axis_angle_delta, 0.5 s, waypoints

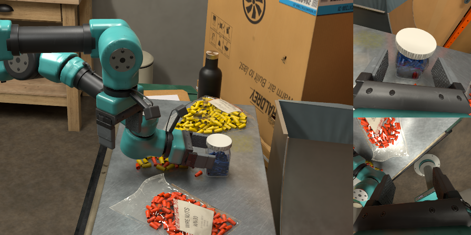R 695 -309 252, 0 0 -100, -60 -80 0, 75. L 910 -82 64, 98 7 -20, 7 -100 0, 86. Camera 764 -1351 893, 4 87 -50, 100 -2 5

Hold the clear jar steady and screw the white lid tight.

right position: 0.1 0.0 0.0
left position: -7.2 -0.5 5.0; rotation: 0.86 0.47 -0.18 0.1
